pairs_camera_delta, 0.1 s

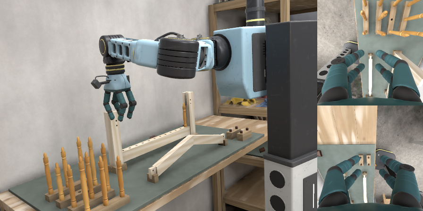R 501 -149 1544, 8 98 18, 72 6 -69, 43, tips 19 -30 131, 19 30 131, -19 30 131, -19 -30 131. L -123 30 972, 9 98 19, -72 -7 69, 25, tips 19 20 131, 19 -21 131, -19 -21 131, -19 21 131. Base. Camera 485, -8 -98 -18

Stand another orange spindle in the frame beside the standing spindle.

R: position x=+0 y=+0 z=+0 grip=+1 thumb thumb_x=+0 thumb_y=+0 thumb_z=+0 index index_x=+0 index_y=+1 index_z=+0 middle middle_x=+0 middle_y=+1 middle_z=+0 ring ring_x=+0 ring_y=-1 ring_z=+0 | L: position x=-20 y=+35 z=-44 rotation rx=-0.6 ry=-0.1 rz=+0.3 index index_x=+0 index_y=+0 index_z=+0 middle middle_x=+0 middle_y=+0 middle_z=+0 ring ring_x=+0 ring_y=+0 ring_z=+0 | base forward=+0 left=+0 turn_left=+0.0
